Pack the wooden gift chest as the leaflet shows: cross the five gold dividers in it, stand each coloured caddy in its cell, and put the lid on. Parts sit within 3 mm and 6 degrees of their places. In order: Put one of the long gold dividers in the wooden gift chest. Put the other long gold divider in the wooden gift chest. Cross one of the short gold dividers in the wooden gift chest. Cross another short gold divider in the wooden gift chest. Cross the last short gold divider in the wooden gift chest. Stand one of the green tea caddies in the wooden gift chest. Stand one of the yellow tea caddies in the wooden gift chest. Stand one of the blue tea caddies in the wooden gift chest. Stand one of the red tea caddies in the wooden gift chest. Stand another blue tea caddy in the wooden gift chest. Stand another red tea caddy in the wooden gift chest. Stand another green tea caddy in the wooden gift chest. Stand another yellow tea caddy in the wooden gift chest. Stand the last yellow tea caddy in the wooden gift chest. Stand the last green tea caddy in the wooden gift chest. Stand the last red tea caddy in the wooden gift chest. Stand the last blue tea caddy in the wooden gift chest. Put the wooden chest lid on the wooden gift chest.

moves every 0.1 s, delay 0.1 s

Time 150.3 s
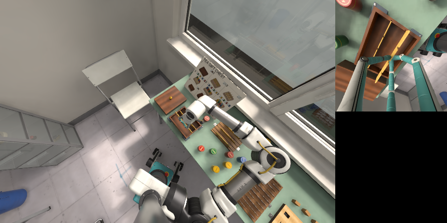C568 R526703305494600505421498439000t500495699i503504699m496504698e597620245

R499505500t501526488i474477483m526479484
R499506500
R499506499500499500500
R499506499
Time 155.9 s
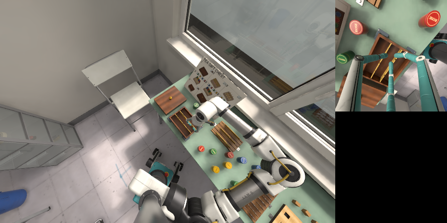C568 R546698297499600501421500439023t500482699i515509699m485509699e606618228

R560500475
R560499475
R559499474
R559499474
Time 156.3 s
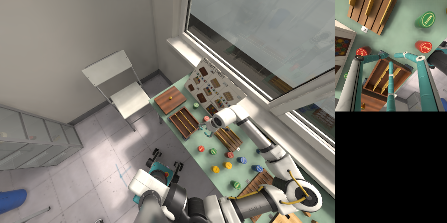C568 R566698289499600501421500439023t500482699i515509699m485509699e614622210

R559499474e512512452
R559499475e509511455
R556505476500501499500e507513459
R550511479e505514466
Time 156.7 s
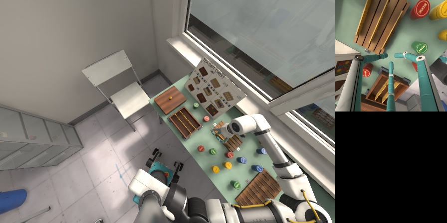C568 R587698280499600500421500439023t500482699i515509699m485509699e617626194

R536519485
R520522491
R507517496
R502509499
